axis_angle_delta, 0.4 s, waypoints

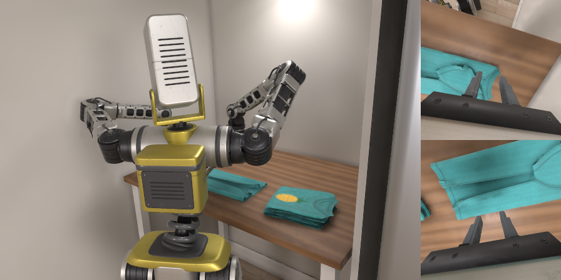R 422 -120 902, 0 0 -100, 48 88 0, 39. L 448 195 892, 0 0 -100, 49 87 0, 39. Base. Camera -889 -285 1424, 93 20 -31, 19 -98 -6

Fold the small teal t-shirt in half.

right position: -0.5 -1.7 0.0; rotation: 0.00 -0.02 -1.00 2.3
left position: 0.7 -1.8 0.0; rotation: -0.13 -0.10 -0.99 2.2
base: 0.0 0.0 1.8
